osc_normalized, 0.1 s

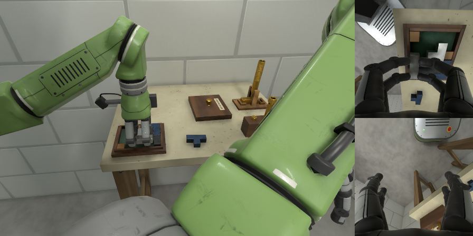R 393 -236 106, 0 0 -100, 0 100 0, 126, tips 18 -74 147, 18 74 147, -18 74 147, -18 -74 147. L 339 102 39, 0 0 -100, 69 72 0, 13, tips 18 16 130, 18 -14 130, -18 -14 130, -18 15 131. Base. Camera 112 -220 383, 62 53 -58, 65 -76 0

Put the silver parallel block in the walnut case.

[0.000, 0.000, 0.000, 0.000, 0.000, 0.000, -1.00, 0.000, 0.000, 0.000, 0.000, 0.000, 0.000, 0.000, 0.000, 0.000, 0.000, 0.000, 0.000, -0.001, 0.000, -0.020, 0.000, 0.000, 0.000, 1.00, 0.000, 0.000, 0.000, 0.000, 0.000, 0.000, 0.000, 0.000, 0.000, 0.000, 0.000, 0.000, 0.000, 0.000, 0.000]
